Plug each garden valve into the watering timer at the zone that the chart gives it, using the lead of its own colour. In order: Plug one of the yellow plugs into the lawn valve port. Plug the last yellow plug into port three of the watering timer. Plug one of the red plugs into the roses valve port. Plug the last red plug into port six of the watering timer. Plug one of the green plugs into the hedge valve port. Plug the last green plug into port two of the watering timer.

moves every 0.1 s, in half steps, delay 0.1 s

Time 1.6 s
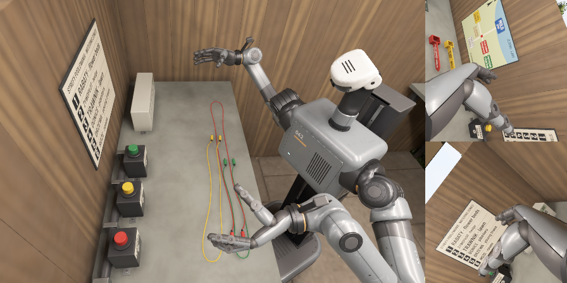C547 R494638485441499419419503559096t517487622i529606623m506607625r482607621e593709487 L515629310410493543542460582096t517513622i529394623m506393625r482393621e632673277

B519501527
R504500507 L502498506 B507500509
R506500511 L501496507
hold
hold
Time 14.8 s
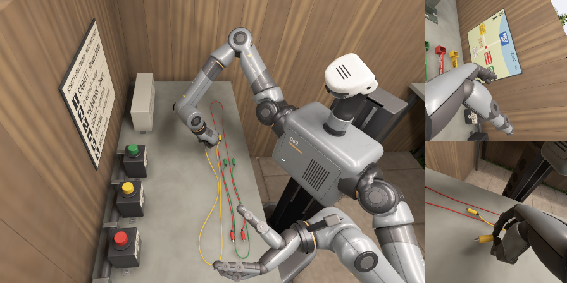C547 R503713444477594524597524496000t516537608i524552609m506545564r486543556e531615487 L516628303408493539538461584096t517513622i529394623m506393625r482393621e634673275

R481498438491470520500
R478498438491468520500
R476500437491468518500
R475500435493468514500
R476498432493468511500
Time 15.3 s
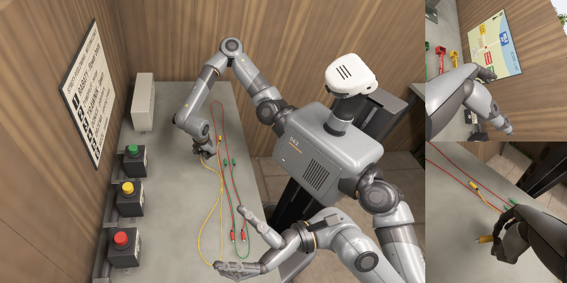C547 R497713426456590506588542521000t516538608i524552609m506545564r486543556e522627488 L516628303408493539538461584096t517513622i529394623m506393625r482393621e634673275

R473498429494466508500
R470500426494464505500
R470498426496464501500e448572452
R470498426497464500500
R469498424497462500500
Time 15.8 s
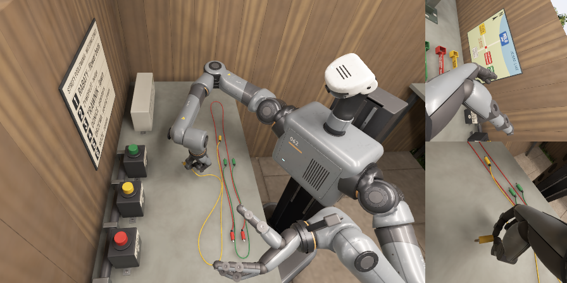C547 R489712406452587486575548545000t516538608i524552609m506545564r486543556e508650481 L516628303408493538538461584096t517513622i529394623m506393625r482393621e634673275

R470498426497462497500
R469498427497464497500
R466500427496464498500
R460504426496466498500
R453512430496468498500
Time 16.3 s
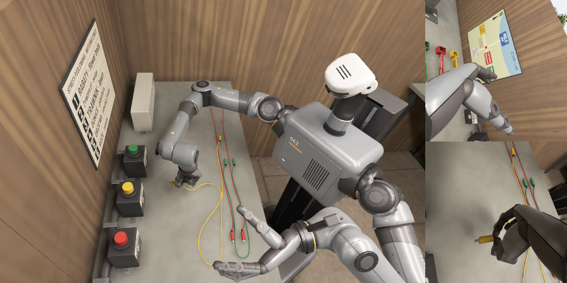C547 R479712382464587467554548569000t516538608i524552609m506545564r486543556e496663460 L516628303408493538538461584096t517513622i529394623m506393625r482393621e634673275

R447522451497476500500
R447530476
R464524494
R486510501
hold
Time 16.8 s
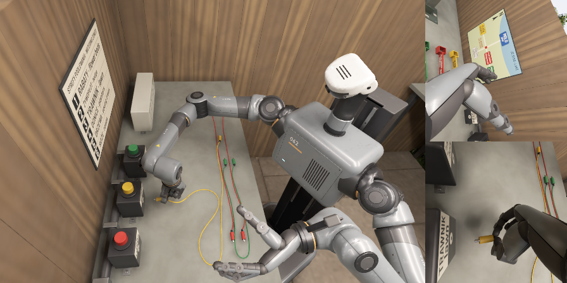C547 R467717373470587462544549575000t516538608i524552609m506545564r486543556e494665453 L516628303408493539538461584096t517513622i529394623m506393625r482393621e634673275

hold
hold
R490504503501502492500
R477508506502504483500
R468508503502504483500
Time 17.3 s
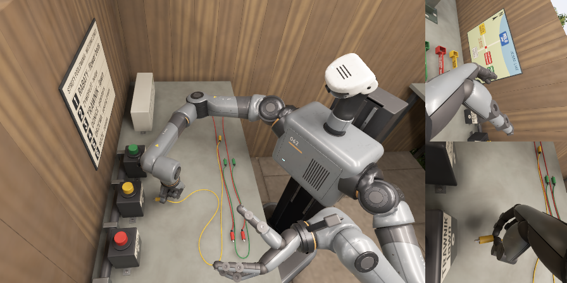C547 R466718373471588462546548575000t516538608i524552609m506545564r486543556e494666452 L516628303408493539538461584096t517513622i529394623m506393625r482393621e634673275

R467504501501504489500
R473500499
R482500500
R487500500
R489498499
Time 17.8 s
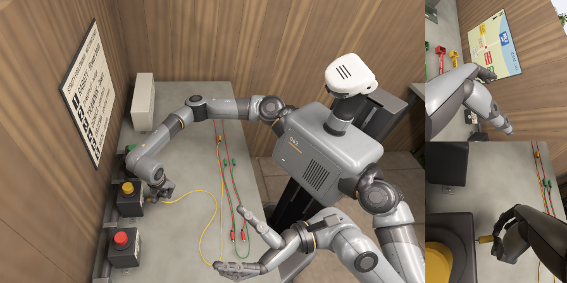C547 R459719373479590463552542574000t516538608i524552609m506545564r486543556e493666448 L516628303408493539538461584096t517513622i529394623m506393625r482393621e634673275

R487498497
R487498497
hold
R494498499
hold
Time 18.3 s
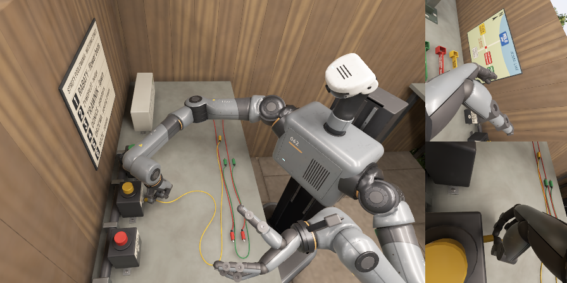C547 R457718373479590463552542574000t516538608i524552609m506545564r486543556e493666447 L516628303408493539538461584096t517513622i529394623m506393625r482393621e634673275

hold
R492500499
R489500499
R486500499
R483500498
R482500500
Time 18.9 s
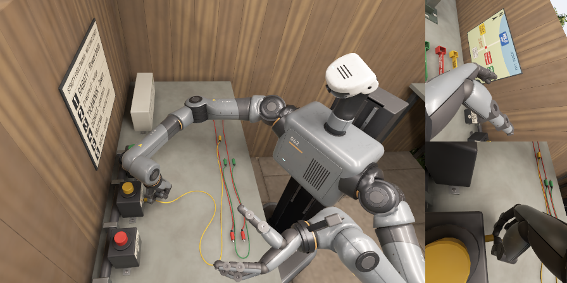C547 R456718373479591463552542574000t516538608i524553609m506545564r486543556e493666446 L516628303408493539538461584096t517513622i529394623m506393625r482393621e634673275

R480500498
R480500498
R482498497
R482498497
hold
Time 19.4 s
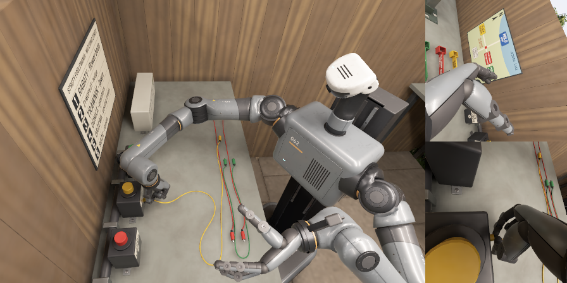C547 R455719373479591463552542574000t515540608i525554610m506545564r486543556e492666445 L516628303408493539538461584096t517513622i529394623m506393625r482393621e634673275

hold
R492498499
R501500502
R504500502
R507500502
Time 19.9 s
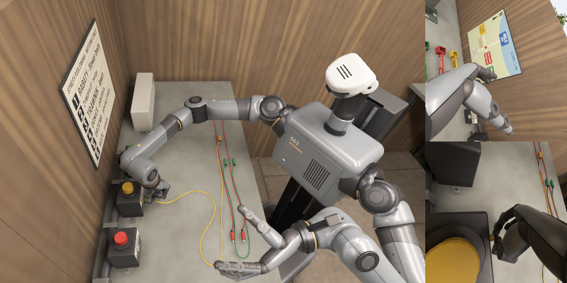C547 R455719373478590463552543574000t515539608i524553609m506545564r486543556e492666446 L516628303408493539538461584096t517513622i529394623m506393625r482393621e634673275

hold
hold
R502498499
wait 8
R500500500t503509495i499492494m500500501r500499501
Rt502502498i500500498m500499505r500499505
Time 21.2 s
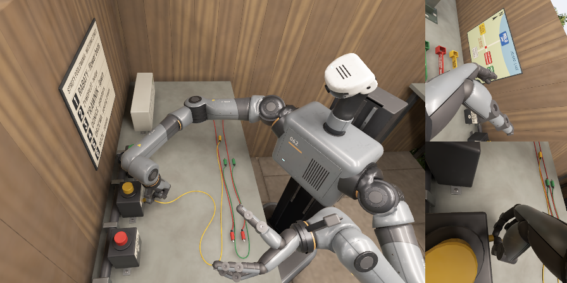C547 R455719373478590463552543574000t515538608i524552609m506545564r486543556e493666446 L516628303408493539538461584096t517513622i529394623m506393625r482393621e634673275

Rt502494500i501508499m500501507r500499507
Rt502492501i501510500m500499509r500500507
R501498502t502491501i501510501m500500507r500499506
Rt501493500i500505501
Rt500497499i500501500m500500502r500499503
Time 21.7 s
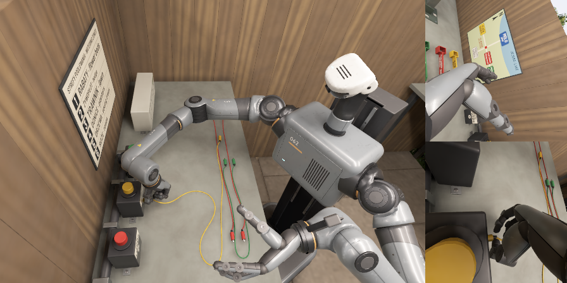C547 R455719373478590463552543574008t518530608i525563609m506544574r487541565e493666446 L516628303408493539538461584096t517513622i529394623m506393625r482393621e634673275

Rt500500499r500499501
hold
R500500500t500501500
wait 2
R518476500
R539454504e499472521
R565454514500504500500e502466534
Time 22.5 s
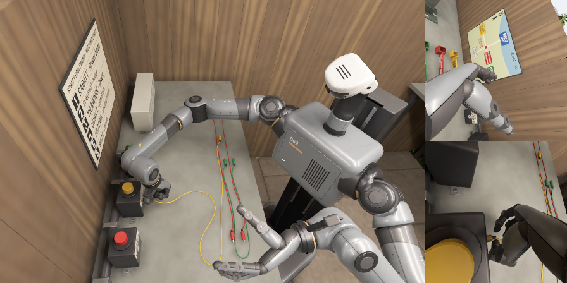C547 R457717373478590463552543574007t518530607i525563609m506544575r487540566e493665447 L515628303408493539538461584096t517513622i529394623m506393625r482393621e634673275

R584468524500510500500
R581486545501520502500
R568500564502532506500
R558506571502536506500
R551506572501538504500
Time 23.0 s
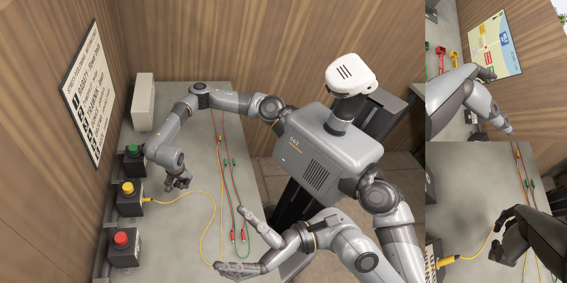C547 R477710385468589469563545564007t518530607i525563609m506544575r487540566e498658466 L516628303408493539538461584096t517513622i529394623m506393625r482393621e634673275

R545506571502538506500
R544508570502538506500
R544508570501538504500
R545506571501538504500
R544504570503536503500
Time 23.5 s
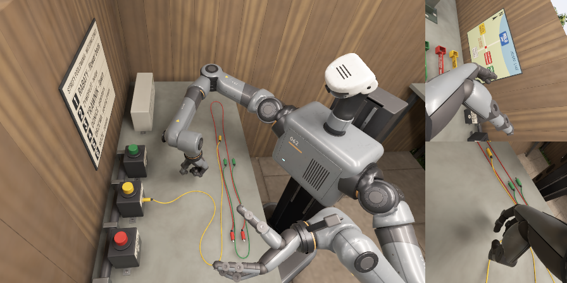C547 R488712403455588482577548541007t518530607i525563609m506544575r487540566e507648480 L516628303408493539538461584096t517513622i529394623m506393625r482393621e634673275

R543506568506536498500
R540506565506536492500
R536504563508536488500
R534504560509534482500
R531504557509530480500
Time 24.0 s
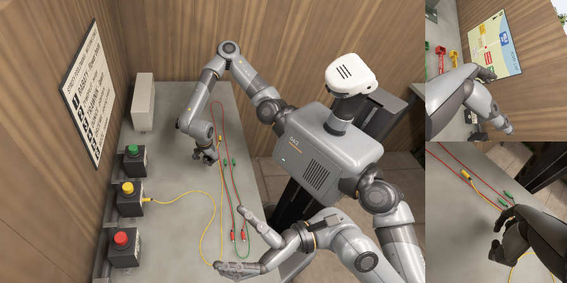C547 R500714422455589503589544514007t518530607i525563609m506544575r487540566e522627488 L516628303408493539538461584096t517513622i529394623m506393625r482393621e634673275

R531504557509530480500
R531504557509530480500
R531506557509530480500
R531506557509532480500
R531506557509532480500
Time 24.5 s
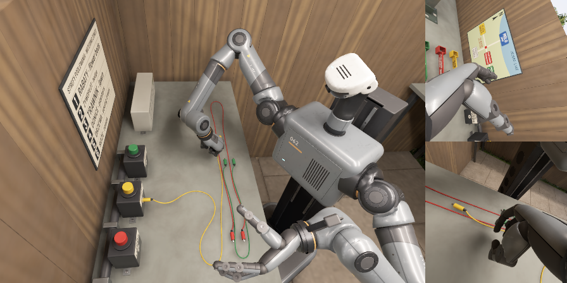C547 R509715438477595521596526490007t518530607i525563609m506544575r487540566e531615487 L516628303408493539538461584096t517513622i529394623m506393625r482393621e634673275

R530506558509530480500
R530510558509530480500
R529518554509528482500
R520534543507518486500
R511546530504510492500
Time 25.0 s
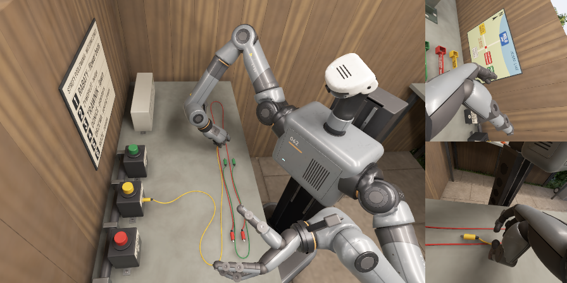C547 R519719455504594533592509462007t518530607i525563609m506544575r487540566e534611486 L516628303408493539538461584096t517513622i529394623m506393625r482393621e634673275

R504532515
R501510504
hold
hold
hold
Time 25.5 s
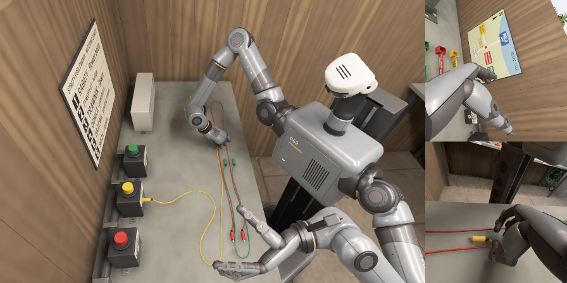C547 R520725458508594533591507459007t518530607i525563609m506544575r487540566e532614487 L516628303408493539538461584096t517513622i529394623m506393625r482393621e634673275

R501502504500498500500
R504504507500496500500
R505504509500494500500
R505504509500494500500
R505506509500494500500
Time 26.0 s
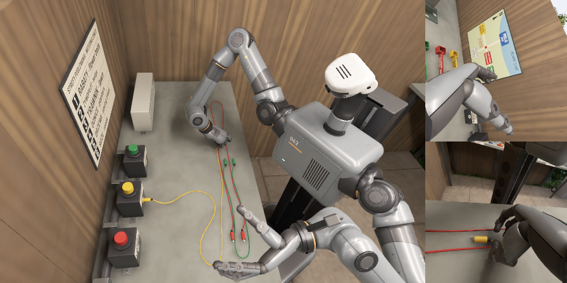C547 R521725460507594534592507462007t518530607i525563609m506544575r487540566e532613486 L516628303408493539538461584096t517513622i529394623m506393625r482393621e634673275

R504506507
R502508506500496500500
R502508506
R501510504
R501510504
